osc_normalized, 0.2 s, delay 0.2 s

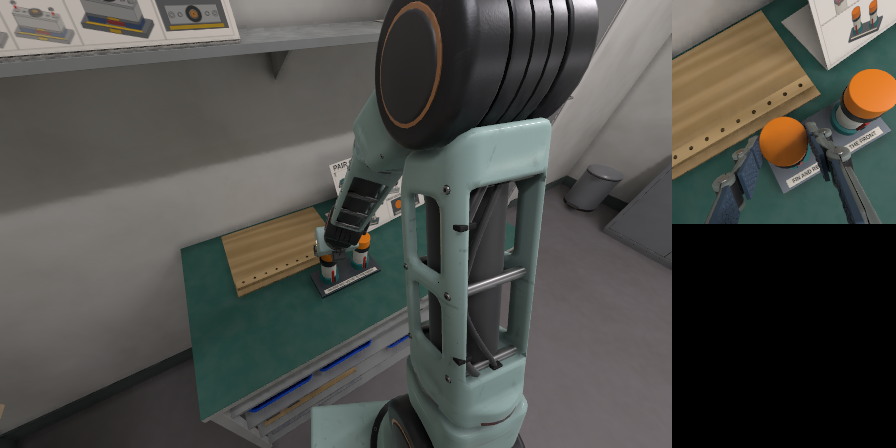R 496 113 157, 51 9 -85, 15 -99 -2, 53. Base. Camera 3 129 735, 72 -5 -69, -7 -100 0

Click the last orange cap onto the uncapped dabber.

[0.000, 0.000, 0.000, 0.000, 0.000, 0.000, 0.37, 0.000, 0.000, 0.000]
